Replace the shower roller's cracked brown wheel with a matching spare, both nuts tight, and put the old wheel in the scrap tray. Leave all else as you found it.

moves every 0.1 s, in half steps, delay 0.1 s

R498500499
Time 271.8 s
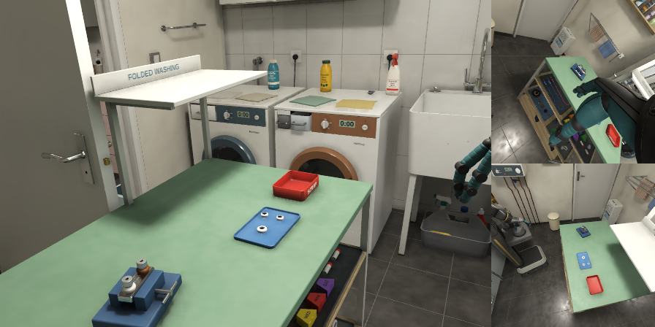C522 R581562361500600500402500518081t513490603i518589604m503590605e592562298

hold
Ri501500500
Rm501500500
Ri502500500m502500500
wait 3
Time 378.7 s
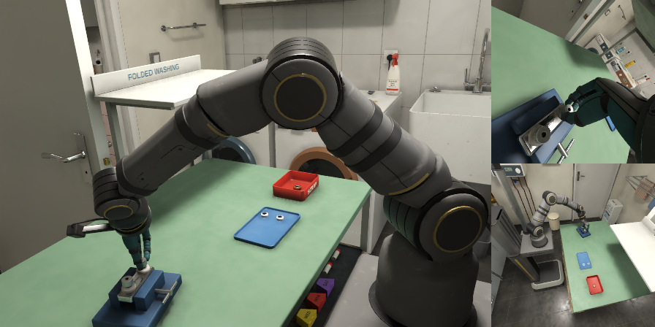C522 R446611406499600499504501600012t512526605i520550605m505551604e516524365

R502496501501618498500t502510497i499497499m500499499
R503498499501588498500t501503500i500499500m500499500
R503498499501556498500t501499500i500501500m500501500
R502498501498522499500t501499500i500502500m500501500
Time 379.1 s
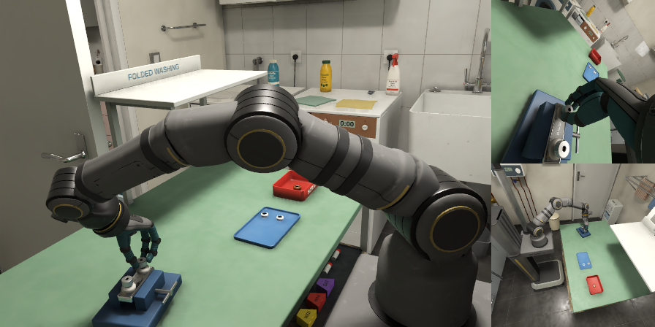C522 R446611406500600500563500578014t511524605i520551605m505551605e505539367

R500500500498492499500t501498500i500502500m500502500
R499500502498456499500t500498500i500503500m500503500
R499500502500422500500t500494499i500506500m500506500
R502498501500392500500t500495499i500506500
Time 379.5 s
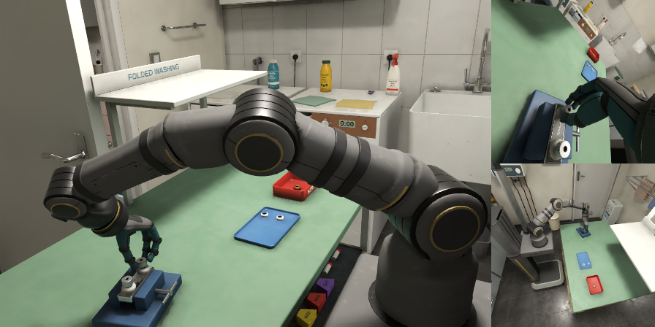C522 R446611406500600500551500586021t512521605i520554605m505555605e506536366

R502498501500372500500t501497499
R503500499500362500500t501500500
R503500499500358500500m501501500
R501500496500356500500
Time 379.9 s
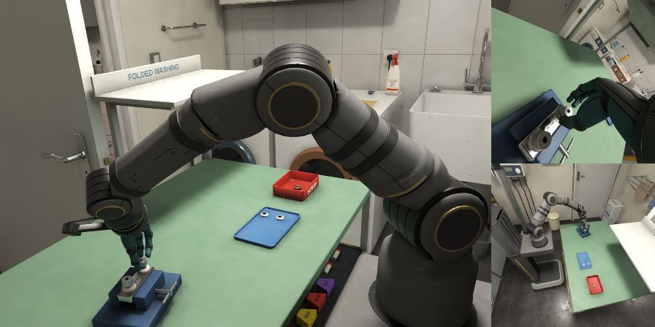C522 R446611407500600500484500599027t513519605i520559605m505558605e518523364

R501500496497360501500
R503500499497370501500
R502500501497382501500
R501498503499392502500
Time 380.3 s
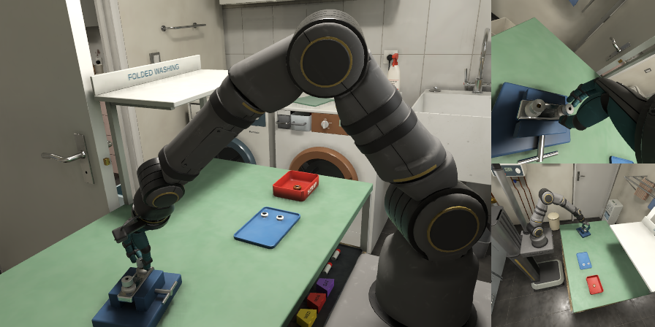C522 R446611406502600499423502563027t513519605i520559605m506559605e527516373

R499498504499402502500
R499496504499406504500e549516639
R497494503499406504500
R497492503497394503500
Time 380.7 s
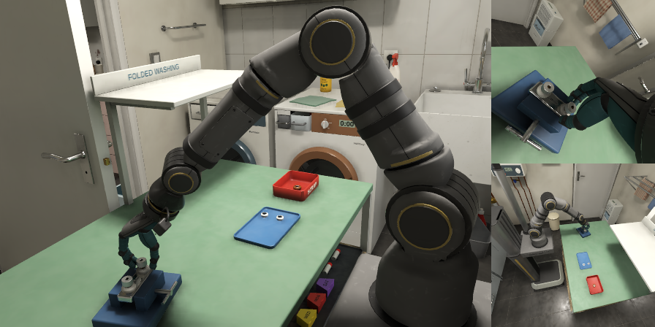C522 R447612405502600501402502522027t513519605i520559605m506559605e532516388

R494490504497378503500
R495484509494366504500
R496482511493360506500
R498486512492358504500
